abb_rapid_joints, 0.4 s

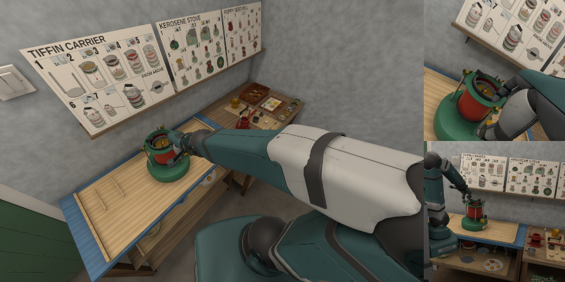R joints -34 -15 140 5 13, 397 250 298, 12 24 -96, 90 38 21, 31, tips 15 15 124, 15 78 125, 7 44 74. Torso joints 624. Base. Camera 17 161 773, 65 -10 -75, -15 -99 0
MoveAbsJ [-33.5,-15.1,140.1,5.1,12.8], vmax, fine, tool0;
g_MoveTo 30.9;
Set_thumb [14.6,15.0,124.2];
Set_index [15.0,78.0,125.4];
Set_middle [6.6,43.9,73.7];
Set_torso [624.0];
Set_base [0.0,0.0,0.0];

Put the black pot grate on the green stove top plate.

Stop;
